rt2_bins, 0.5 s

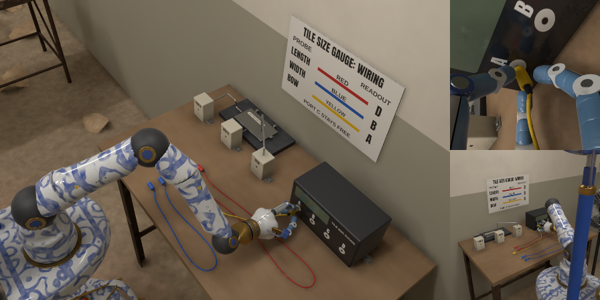R 666 -324 44, 96 -2 -29, -29 2 -96, 23, tips 0 -20 147, 17 9 146, -17 9 146. Base. Camera 25 -820 1166, 42 53 -73, 80 -61 1

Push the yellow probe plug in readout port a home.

0 129 128 129 127 127 128 233 128 133 128 125 127 128 131 127 128 128 128 128
